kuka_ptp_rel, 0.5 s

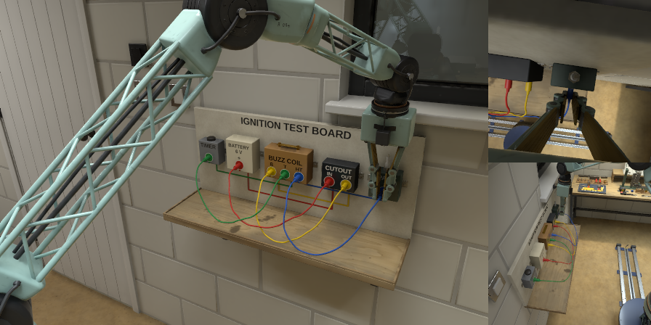R joints 30 43 72 3 61 -32, 853 -465 182, 9 1 -100, 0 -100 -1, 13. Torso joints 83. Camera -186 -646 706, 79 47 -39, 50 -86 -3

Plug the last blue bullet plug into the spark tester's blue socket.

PTP_REL {A1 -0.26, A2 0.62, A3 -1.16, A4 0.20, A5 -0.17, A6 0.12}
GRIP(0.5)
